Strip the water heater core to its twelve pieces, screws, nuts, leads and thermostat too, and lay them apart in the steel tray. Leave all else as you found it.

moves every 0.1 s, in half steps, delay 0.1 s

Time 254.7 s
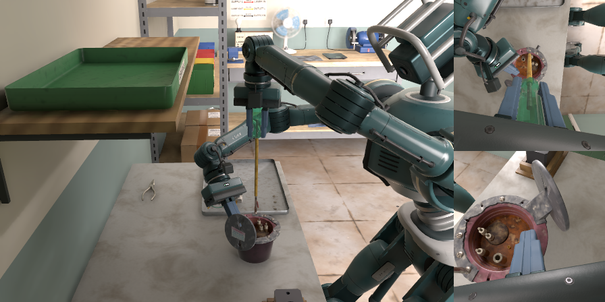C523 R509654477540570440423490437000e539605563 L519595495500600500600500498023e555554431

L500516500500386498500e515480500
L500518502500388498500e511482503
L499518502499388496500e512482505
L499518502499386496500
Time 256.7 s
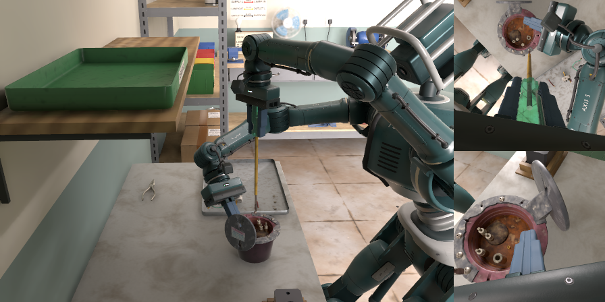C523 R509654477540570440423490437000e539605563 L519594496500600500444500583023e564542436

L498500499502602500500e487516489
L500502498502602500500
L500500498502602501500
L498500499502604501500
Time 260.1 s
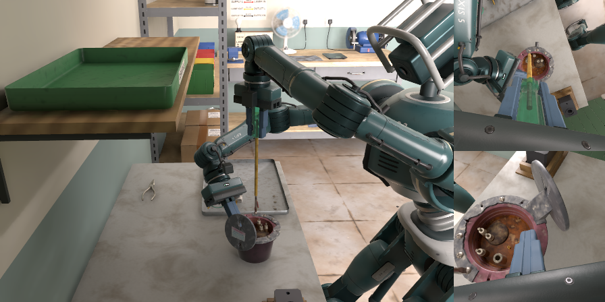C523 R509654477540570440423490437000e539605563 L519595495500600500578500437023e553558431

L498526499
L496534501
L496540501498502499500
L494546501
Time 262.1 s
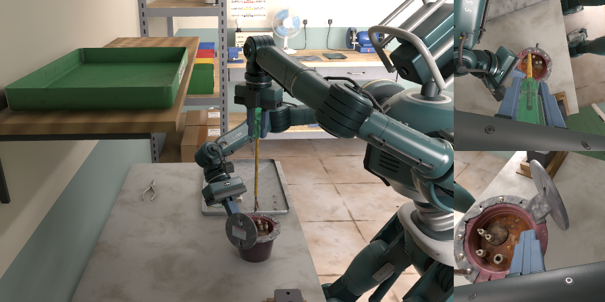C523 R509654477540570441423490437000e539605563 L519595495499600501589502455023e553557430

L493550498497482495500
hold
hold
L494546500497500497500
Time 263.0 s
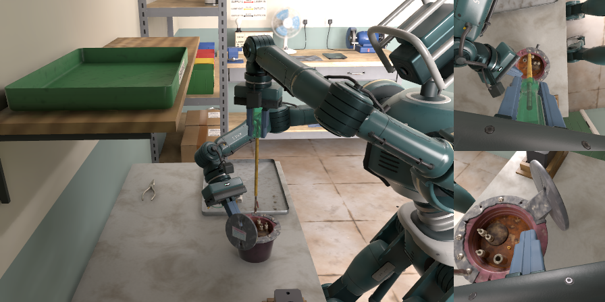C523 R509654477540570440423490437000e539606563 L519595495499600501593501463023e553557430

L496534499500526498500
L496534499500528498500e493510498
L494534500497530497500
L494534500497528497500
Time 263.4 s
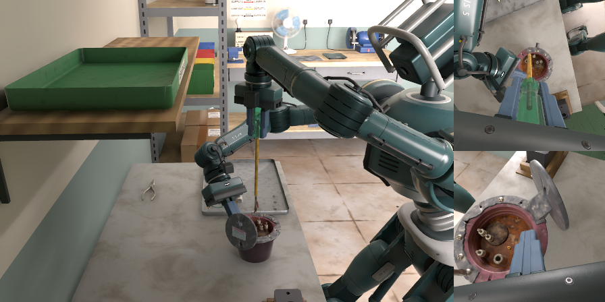C523 R509654477540570440423490437000e539605563 L519595495499600501584501445023e553557430

L496534499498528499500
L496534499500526498500
L494534500500518498500
hold
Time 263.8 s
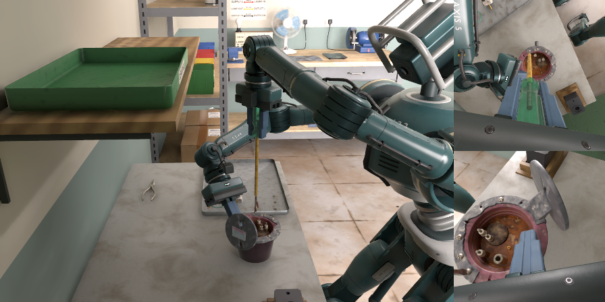C523 R509654477540570440423490437000e539605563 L519595495499600501572501430023e552558430

hold
L496526499
L496518499
L496508499
L496498501
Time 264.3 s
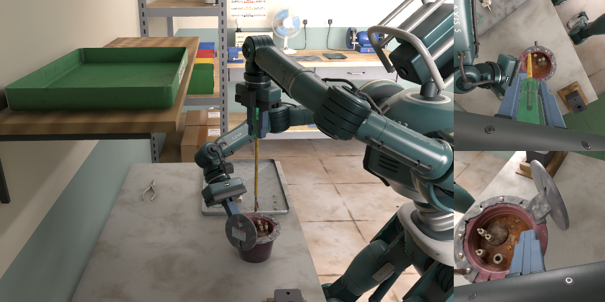C523 R509654477540570440423490437000e539606563 L519595495500600501571501430023e552558430

L496490501
L498482500
L502484500500504500500
L506490499500506500500
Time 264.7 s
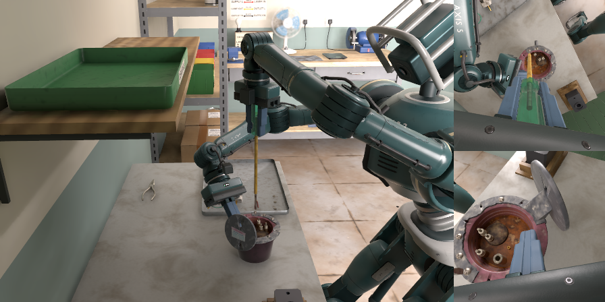C523 R509654477540569440423491437000e539605563 L518592495500600500571500429023e553558431

L511496495500506500500
L515500492500508500500
L516502492500508500500
L515504492500508498500
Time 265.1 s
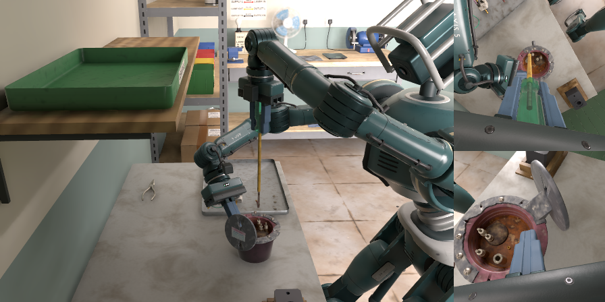C523 R509654477540570440423490437000e539605563 L521591494500600501566500425023e553557428

L511504495500508498500
L507502496500506500500
L504502499500504500500
hold
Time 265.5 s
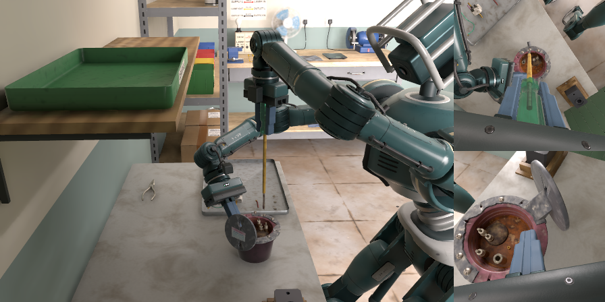C523 R509654477540569440423490437000e539605563 L524591493500600500562500422023e553557427

hold
hold
L500514500498464500500
L502524501498434500500
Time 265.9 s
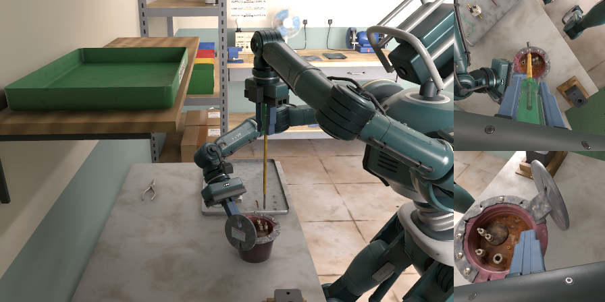C523 R509654477540569440423490437000e539605563 L524592493501600500562500422023e553557427

L502516501500452500500
L500506500500484500500
hold
hold
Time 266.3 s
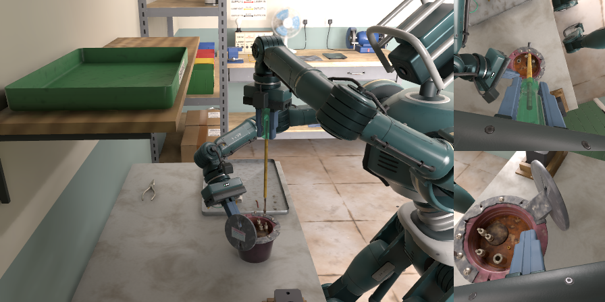C523 R509654477540569440423490437000e539605563 L525595493500600500584500446023e554557426

L499502502500500500500
L499506502
hold
L498506500
L498510500
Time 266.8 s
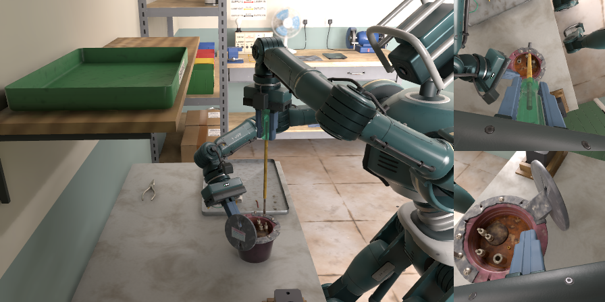C523 R509654477540569440423490437000e539605563 L525596493500600500584500446023e554557426

L498514500500498500500
L498514499500488500500
L498514499500476500500e503494497
L498514500500470500500
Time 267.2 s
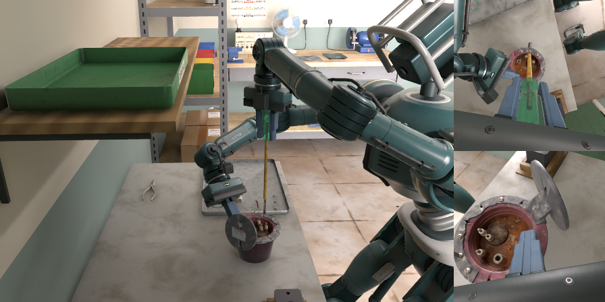C523 R509654477540570440423490437000e539605563 L525596493500600500586500449023e554557426

L496514501500472498500
L496514501500482498500
hold
hold
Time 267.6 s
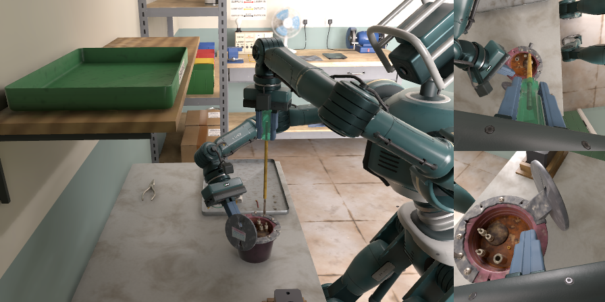C523 R509654477540570440423490437000e539605563 L525596493500600500594500465023e554555426

hold
L498516499500452498500
L498516500500404498500
L500516500500388498500
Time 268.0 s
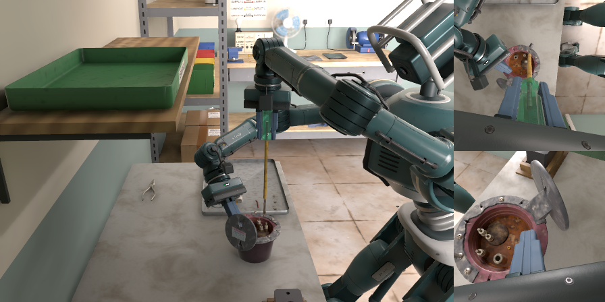C523 R509654477540570440423490437000e539605563 L525596493499600500600501499023e556554426

L498518500500386498500e515476502
L498518500500384498500
L499518502500384498500
L499518502500386498500
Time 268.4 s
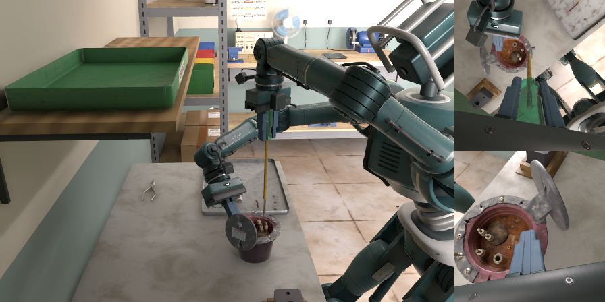C523 R509654477540570440423490437000e539605563 L525596493499600500573501568023e559549427

L497518503500386498500
L497518503500386498500e517476512
L497518503500384498500e520474514
L497518503500384498500e520478514
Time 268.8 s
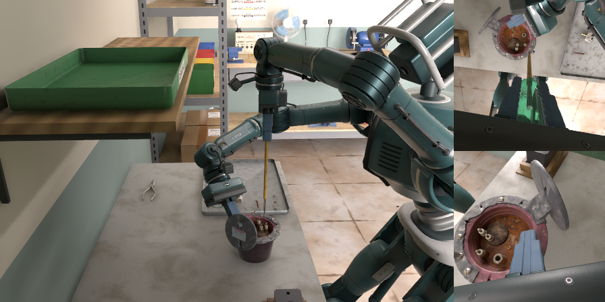C523 R509654477540570440423490437000e539605563 L525596494499600499497501600023e563543429

L497518503501386498500e520478516
L496518501501386498500
L497518503501392498500
L497518503502432500500
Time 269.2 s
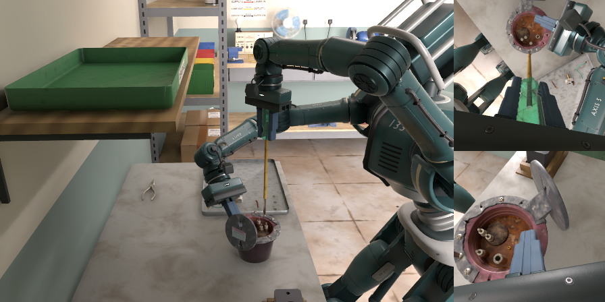C523 R509654477540570440423490437000e539606563 L525596494500600499423500564023e568538433

L497518503502476500500
hold
L496520501502498500500
L496518501502506500500
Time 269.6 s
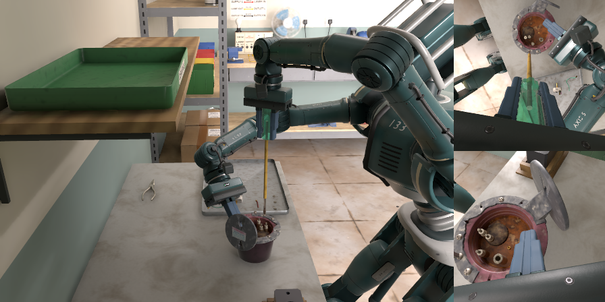C523 R509654477540570440423490437000e539606563 L525596494500600499412500548023e570536434

L496508501502542500500
L497498503502582500500
L498496500502600500500
L500496498502604500500
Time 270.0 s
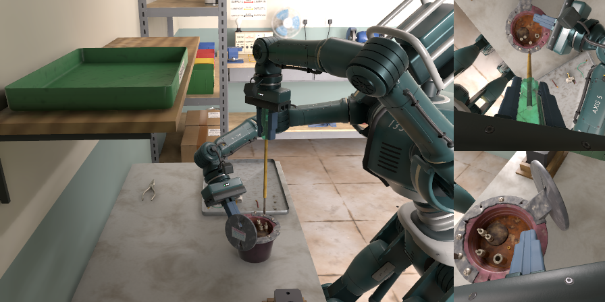C523 R509654477540569440423490437000e539606563 L525595494500600500439500580023e567538433

L501498498502604500500e482520486
L500500498500602500500
L500500500500602500500
L498500500502602500500
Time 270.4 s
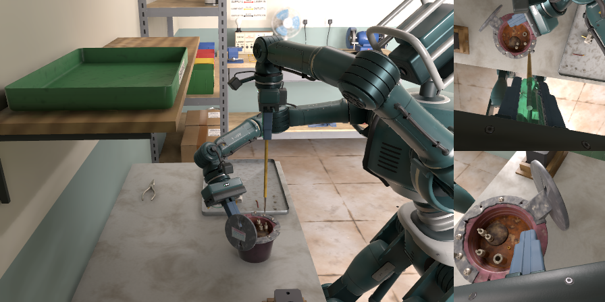C523 R509654477540569440423490437000e539606563 L525595494500600500514501599023e563543429

L498502499502602500500
L497502497500602500500e486520493
L500500498500604500500
L498500500502604500500
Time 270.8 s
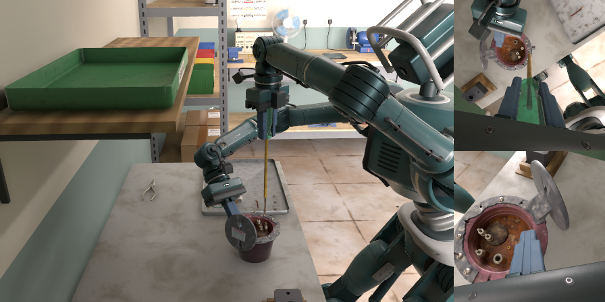C523 R509654477540570440423490437000e539605563 L525595493500600499580501560023e559549427

L498502499502602500500
L498502499500602500500
L498500499500604500500e489516499
L498500500500602500500
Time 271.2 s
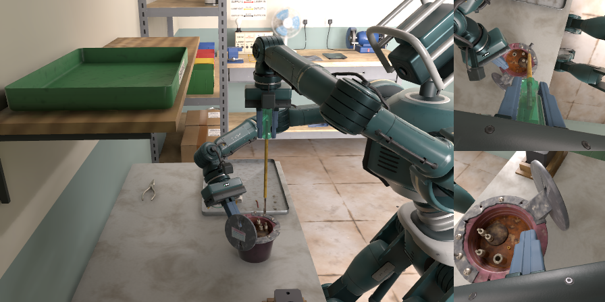C523 R509654477540569440423490437000e539605563 L525595493500600500597500476023e555555426

L496502501502602500500
L496504501502596500500
L498502500500560500500
hold
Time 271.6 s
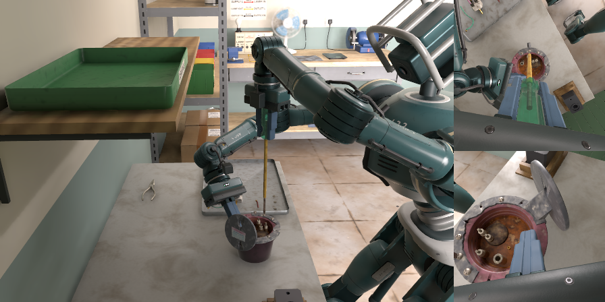C523 R509654477540569440423490437000e539605563 L524595493500600500565500424023e553558426

hold
L498500500500500500500
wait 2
L498502500
L498504500
hold
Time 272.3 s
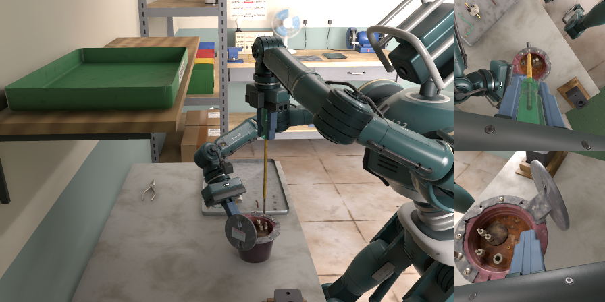C523 R509654477540569440423490437000e539605563 L525595493500600500562500422023e552559427

L498506500
L498510500
L498514500500498500500
L498514499500488500500
